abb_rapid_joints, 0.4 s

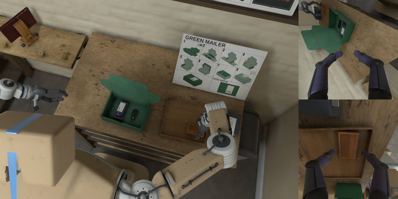R joints 91 49 -124 70 -55 19 -65, 417 -439 908, 0 14 -99, -100 0 0, 69, tips 0 -43 146, 0 42 147. L joints 47 80 -56 134 -41 0 74, 339 225 1061, 35 -66 -67, -31 59 -74, 28, tips 0 23 146, 0 -22 147. Torso joints 605. Base. Camera 21 -300 2073, 38 11 -92, 28 -96 0
T_ROB_R: MoveAbsJ [91.5,49.1,-124.1,70.1,-55.0,18.6,-64.8], vmax, fine, tool0;
T_ROB_R: g_MoveTo 68.7;
T_ROB_R: Set_thumb [0.0,-43.1,146.3];
T_ROB_R: Set_index [0.0,42.2,146.7];
T_ROB_L: MoveAbsJ [47.0,80.2,-56.3,133.6,-41.2,0.4,74.3], vmax, fine, tool0;
T_ROB_L: g_MoveTo 28.0;
T_ROB_L: Set_thumb [0.0,22.9,146.0];
T_ROB_L: Set_index [0.0,-21.8,146.6];
Set_torso [605.1];
Set_base [0.0,0.0,0.0];

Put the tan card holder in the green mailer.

T_ROB_R: MoveAbsJ [89.7,46.6,-124.3,70.6,-54.9,13.5,-61.6], vmax, fine, tool0;
T_ROB_R: g_MoveTo 68.9;
T_ROB_R: Set_thumb [0.0,-43.2,146.3];
T_ROB_R: Set_index [0.0,42.3,146.9];
T_ROB_L: MoveAbsJ [47.0,80.1,-56.3,133.6,-41.3,0.4,74.3], vmax, fine, tool0;
T_ROB_L: g_MoveTo 28.2;
T_ROB_L: Set_thumb [0.0,23.1,146.0];
T_ROB_L: Set_index [0.0,-21.5,146.6];
Set_base [0.2,-0.2,0.0];
